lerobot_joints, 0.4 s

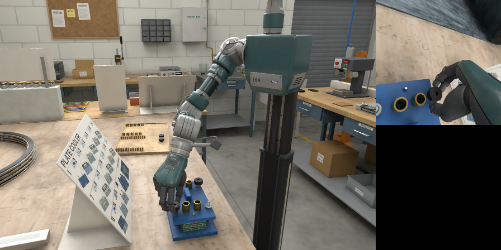R joints 40 12 -49 84 19 -71 31, 610 42 87, 0 0 -100, 96 29 0, 25, tips 14 29 124, 24 70 125, 6 67 125, -10 40 61, -21 39 56. Torso joints 874. Base. Camera 1042 529 545, -67 -67 -32, -71 71 0
{"j1.pos": 40.0, "j2.pos": 12.3, "j3.pos": -48.7, "j4.pos": 84.3, "j5.pos": 18.6, "j6.pos": -70.7, "j7.pos": 30.6, "grip.pos": 26, "thumb_x.pos": 14.2, "thumb_y.pos": 28.5, "thumb_z.pos": 123.8, "index_x.pos": 23.9, "index_y.pos": 69.9, "index_z.pos": 125.0, "middle_x.pos": 6.2, "middle_y.pos": 66.9, "middle_z.pos": 124.6, "ring_x.pos": -9.5, "ring_y.pos": 39.9, "ring_z.pos": 61.4, "little_x.pos": -21.1, "little_y.pos": 39.5, "little_z.pos": 55.5, "t1.pos": 873.6, "forward.pos": 0.0, "left.pos": 0.0, "turn_left.pos": 0.0}

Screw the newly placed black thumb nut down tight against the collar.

{"j1.pos": 48.8, "j2.pos": 16.6, "j3.pos": -51.9, "j4.pos": 71.7, "j5.pos": 61.0, "j6.pos": -61.8, "j7.pos": -27.6, "grip.pos": 27, "thumb_x.pos": 14.6, "thumb_y.pos": 28.6, "thumb_z.pos": 123.7, "index_x.pos": 23.9, "index_y.pos": 68.5, "index_z.pos": 125.0, "middle_x.pos": 6.2, "middle_y.pos": 67.9, "middle_z.pos": 124.6, "ring_x.pos": -9.6, "ring_y.pos": 39.9, "ring_z.pos": 61.5, "little_x.pos": -20.7, "little_y.pos": 39.5, "little_z.pos": 55.6, "t1.pos": 873.5, "forward.pos": 0.0, "left.pos": 0.0, "turn_left.pos": 0.0}
